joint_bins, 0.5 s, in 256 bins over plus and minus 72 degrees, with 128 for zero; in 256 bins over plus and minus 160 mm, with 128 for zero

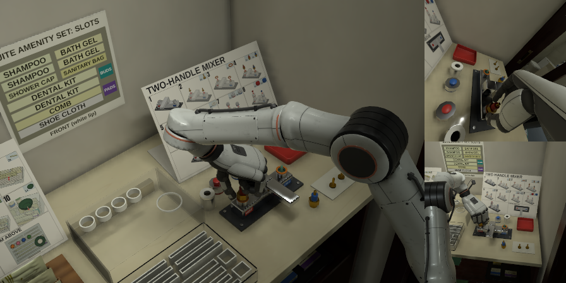R joints -14 32 81 -64 114 101, 614 25 86, 1 -1 -100, -48 -88 0, 19, tips 21 38 177, 22 95 178, 9 62 105, -14 58 93, -30 56 84. Torso joints 408. Base. Camera -11 595 964, 61 -47 -64, -64 -76 -6

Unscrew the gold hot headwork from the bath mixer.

135 142 106 127 162 140 18 128 131 128 128 125 128 128 128 128 128 128 128 128 128 128 128 128 128 128
